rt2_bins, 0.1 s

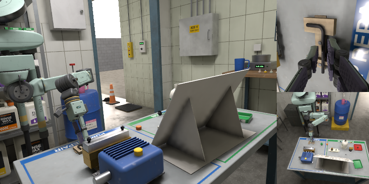R 655 50 33, 49 -10 -87, -85 19 -50, 15. Base. Camera 1293 -399 361, -60 77 -20, 79 60 -6

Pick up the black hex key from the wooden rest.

0 129 127 126 128 128 128 223 128 128 128
